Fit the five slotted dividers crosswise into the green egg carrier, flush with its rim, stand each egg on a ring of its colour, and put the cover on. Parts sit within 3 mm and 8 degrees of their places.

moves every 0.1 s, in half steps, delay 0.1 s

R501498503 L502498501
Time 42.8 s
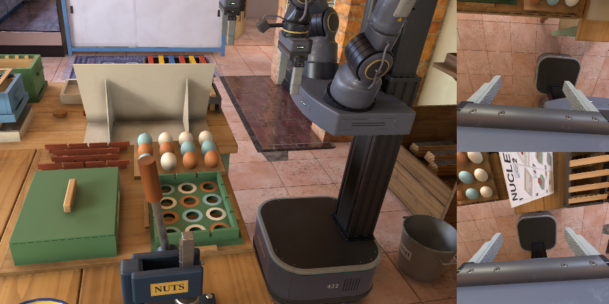C530 R507582571500600500485500599110e554506632 L547593504500600500485500599110e618500512

B501502500
B503507501
R503500499 L502500501 B507514503
B511522505
B514529506
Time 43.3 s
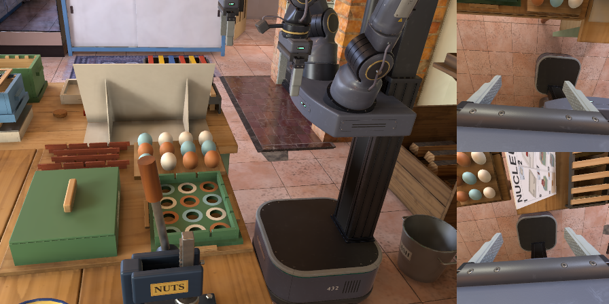C530 R505582565500600500484500599110e551506625 L546592498500600500484500599110e616500506

L501500498 B517535507
B520541509
B522547510
B524553511
B527557512
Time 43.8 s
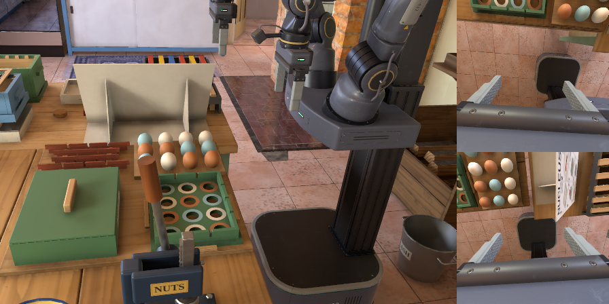C530 R500582541500600500481500598110e545506606 L542593476500600500481500598110e613500488

B529561513
B530564513
B531566513
B532567514
B532566514
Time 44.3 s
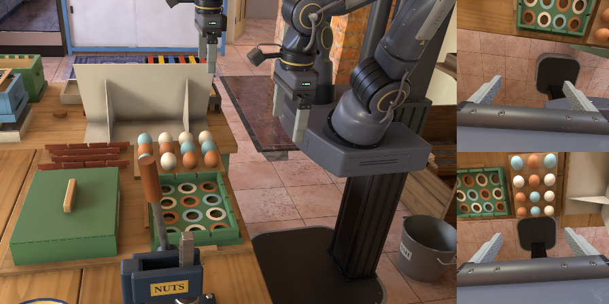C530 R492582496500600500476500597110e533506560 L538593433500600500476500597110e607500446

B531566514
B531565513
B530563513
B528560512
B527557512
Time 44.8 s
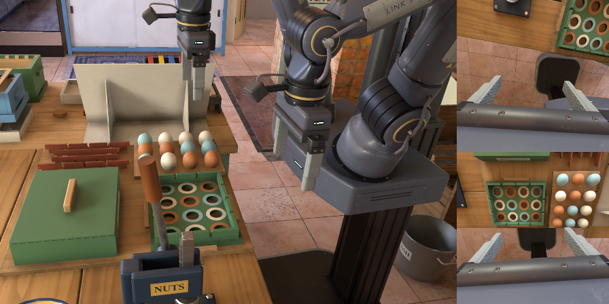C530 R487582458500600500472500596110e526506528 L535593397500600500472500596110e605500417

B524551511
B522546510
R501498507 B520542509
B517536507
B514530506
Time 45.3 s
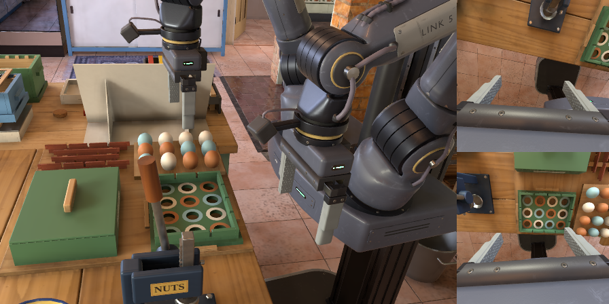C530 R484582426500600500468500595110e520506497 L535593367500600500468500595110e603500389

B511522505
B508515503
B504508501
hold
hold
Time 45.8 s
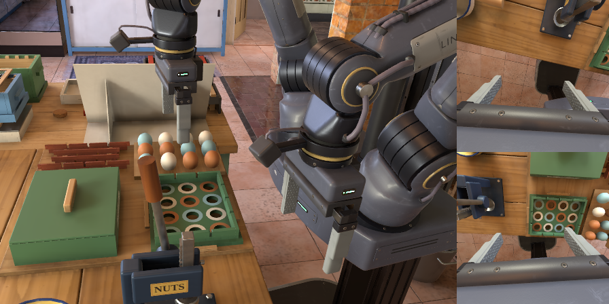C530 R483582415500600500467500595110e518506484 L535593357500600500467500595110e603500377

hold
hold
R489510515500500500460
R475520535500502500460
R456532553500504500460
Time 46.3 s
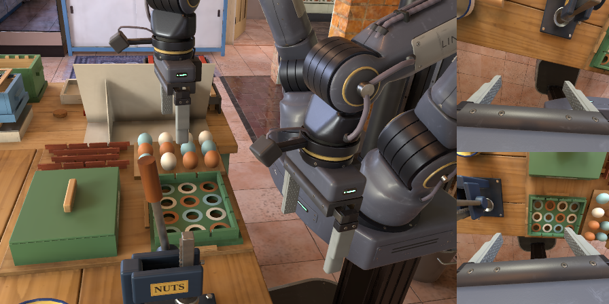C530 R482583417500600500467500595109e518506484 L535593357500600500467500594110e603500377

R444542566500504500460
R440548572500504500460
R439548574499504502460
R438550576499504502462
R438550576500504500500
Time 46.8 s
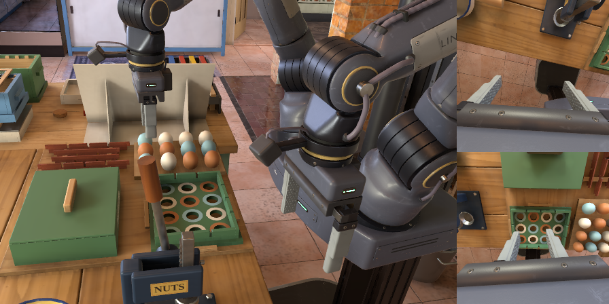C530 R467595434500600500471500596038e513508490 L535593357500600500467500595110e603500377

R436550575500504500500
R438548572500504500500
R437550573499504502500
R439550574499504502500
R438550576500504500500
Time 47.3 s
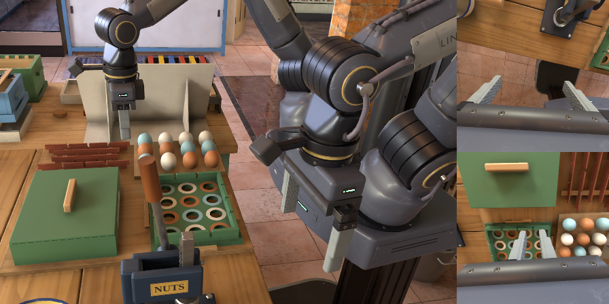C530 R450609454500600500474500597022e505513496 L535593357500600500467500595110e603500377

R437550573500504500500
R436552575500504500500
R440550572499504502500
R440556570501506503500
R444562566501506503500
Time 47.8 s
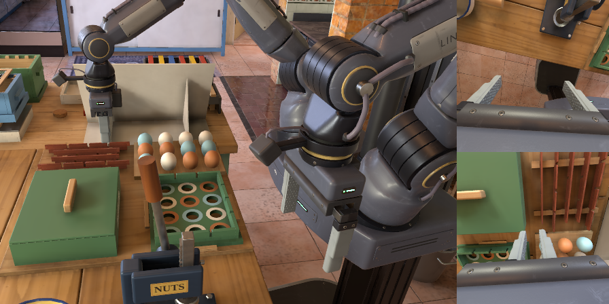C530 R433623473500600500478500598022e495522501 L535593357500600500467500595110e603500377

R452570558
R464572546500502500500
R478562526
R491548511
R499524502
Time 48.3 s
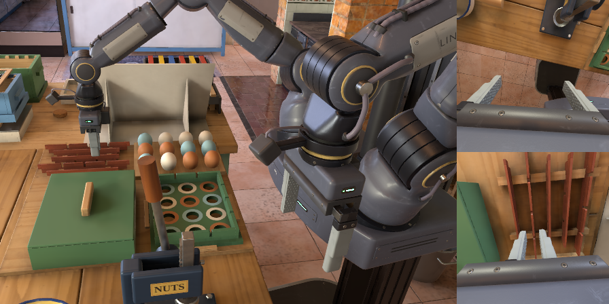C530 R423641485501600500481500598022e485536504 L535593357500600500467500595110e603500377

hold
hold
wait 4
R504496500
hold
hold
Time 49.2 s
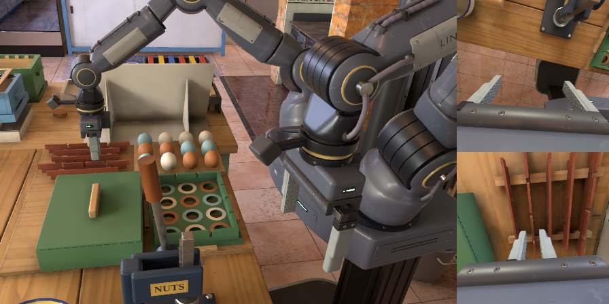C530 R423643485500600500481500598022e484538503 L535593357500600500467500595110e603500377

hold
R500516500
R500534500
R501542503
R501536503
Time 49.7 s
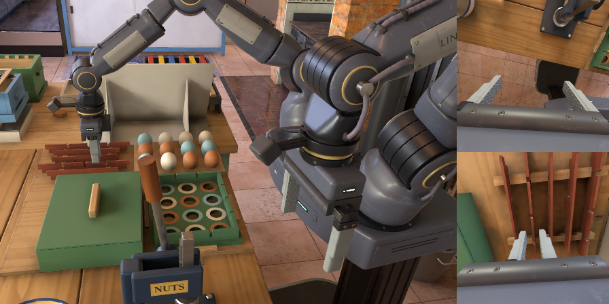C530 R423646485500600500481500598022e482540503 L535593357500600500467500595110e603500377

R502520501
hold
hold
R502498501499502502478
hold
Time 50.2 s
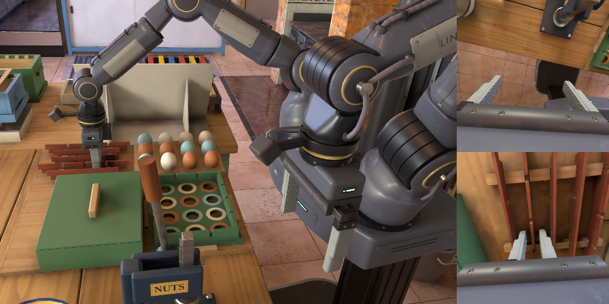C530 R423651485500600500481500598022e481543503 L535593357500600500467500595110e603500377

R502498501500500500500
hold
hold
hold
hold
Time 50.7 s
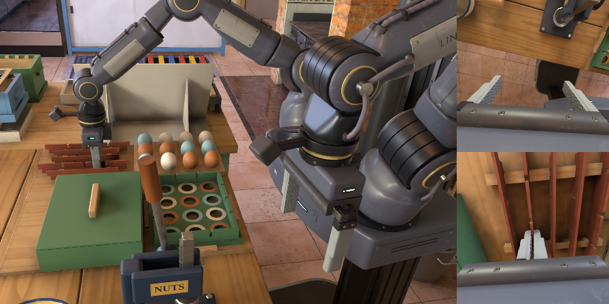C530 R423651485500600500481500598003e481542503 L535593357500600500467500595110e603500377

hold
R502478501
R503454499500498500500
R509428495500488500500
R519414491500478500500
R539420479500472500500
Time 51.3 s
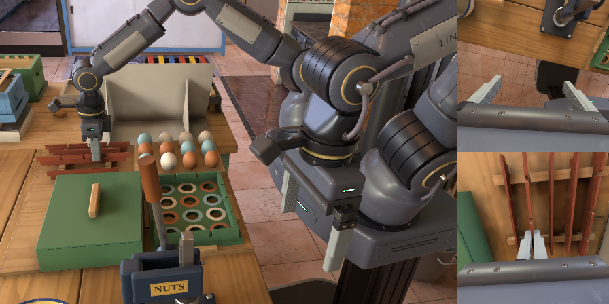C530 R424640484500600500476500597003e486534504 L535593357500600500467500595110e603500377

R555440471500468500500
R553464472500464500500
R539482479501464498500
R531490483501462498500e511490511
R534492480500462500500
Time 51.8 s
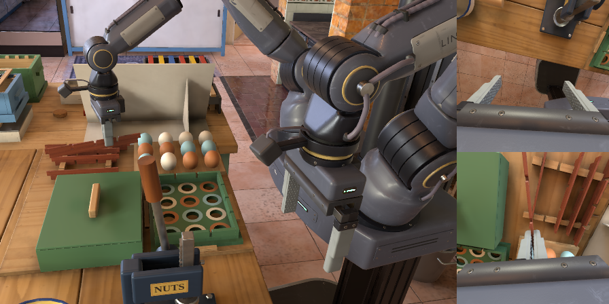C530 R435629478500600500447500585003e493525506 L535593357500600500467500595110e603500377

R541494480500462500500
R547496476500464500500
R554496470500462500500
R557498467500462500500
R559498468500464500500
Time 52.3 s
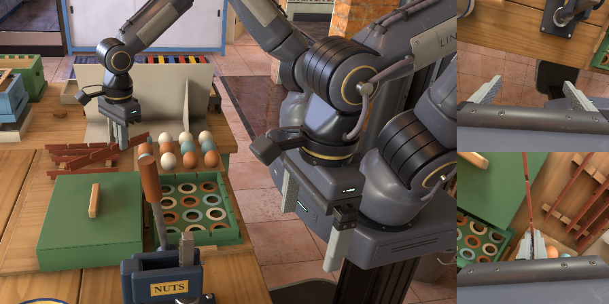C530 R445628472500600500424500564003e497521507 L535593357500600500467500595110e603500377

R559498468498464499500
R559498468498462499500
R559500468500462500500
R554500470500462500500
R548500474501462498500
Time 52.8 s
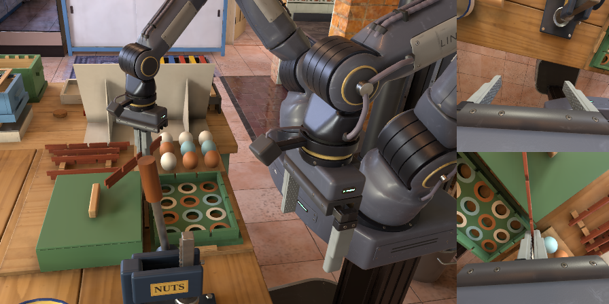C530 R460628464500600500406500535003e501517506 L535593357500600500467500595110e603500377

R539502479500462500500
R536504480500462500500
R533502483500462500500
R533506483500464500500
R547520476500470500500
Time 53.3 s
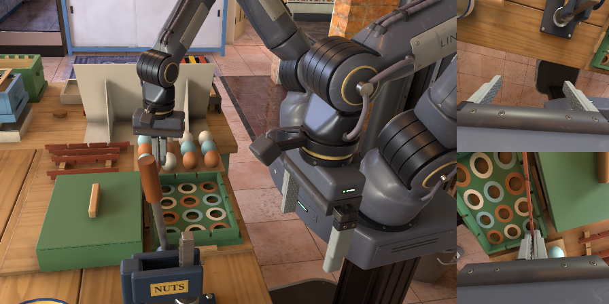C530 R470629457500600500400500501003e502516505 L535593357500600500467500595110e603500377

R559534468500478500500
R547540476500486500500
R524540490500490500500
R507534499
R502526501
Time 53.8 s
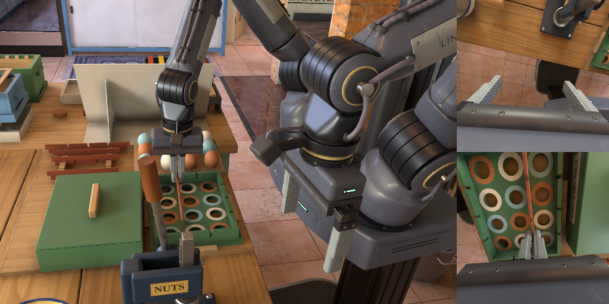C530 R480637452500600501402500481003e499518498 L535593357500600500467500595110e603500377

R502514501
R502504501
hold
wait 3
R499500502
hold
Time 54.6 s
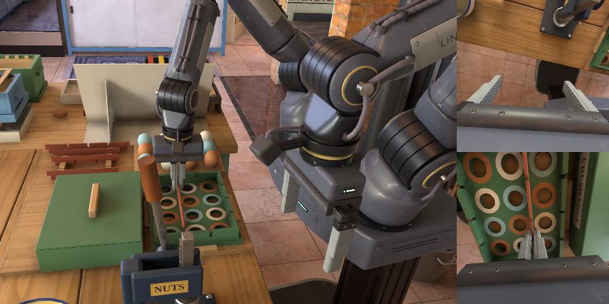C530 R480641452500600500402500481003e497520496 L535593357500600500467500595110e603500377

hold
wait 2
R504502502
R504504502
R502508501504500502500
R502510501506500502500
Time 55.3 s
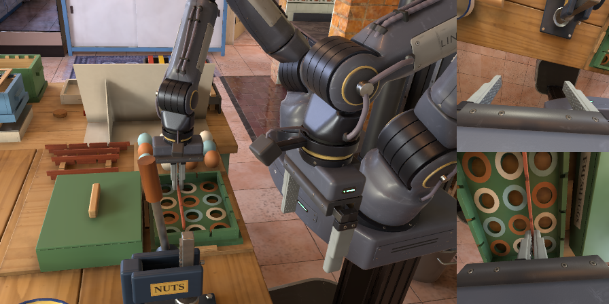C530 R480642452500600500402500481003e496521496 L535593357500600500467500595110e603500377

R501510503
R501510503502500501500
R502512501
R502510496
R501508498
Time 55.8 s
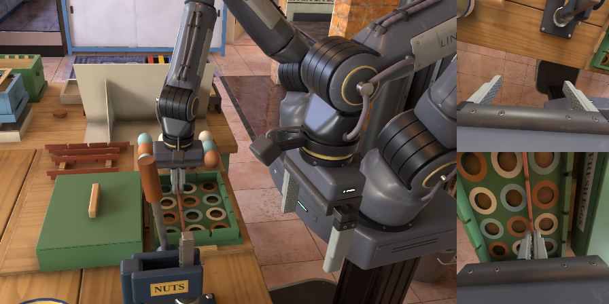C530 R481645452499600504402500481003e495522492 L535593357500600500467500595110e603500377

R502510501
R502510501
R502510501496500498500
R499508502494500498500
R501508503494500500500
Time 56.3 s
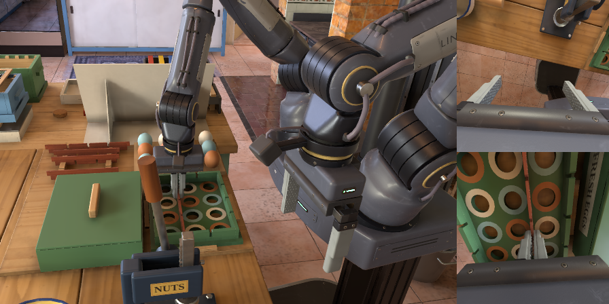C530 R481648451500600502402500481003e493524492 L535593357500600500467500595110e603500377

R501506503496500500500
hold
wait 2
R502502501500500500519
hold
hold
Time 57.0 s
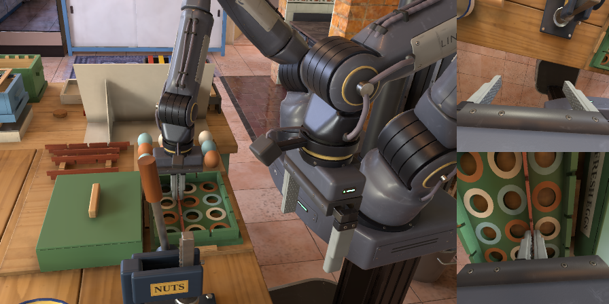C530 R480649452500600500402500481003e493524492 L535593357500600500467500595110e603500377

hold
hold
hold
R502488501
R502468501
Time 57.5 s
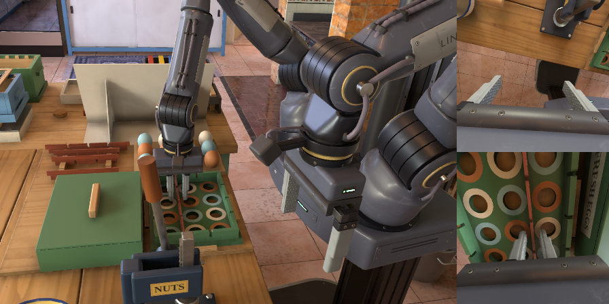C530 R481649451500600500402500481022e493525492 L535593357500600500467500595110e603500377

R498446506500506500500
R487430516500518500500
R473430528500528500500
R457446541500532500500
R453466545500534500500
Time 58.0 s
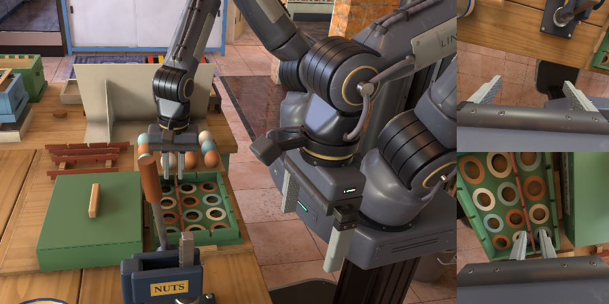C530 R477634455500600500400500495022e500517500 L535593357500600500467500595110e603500377

R460484540500536500500
R466490534500536500500
R466494536500536500500
R458496543500538500500
R448498552500538500500
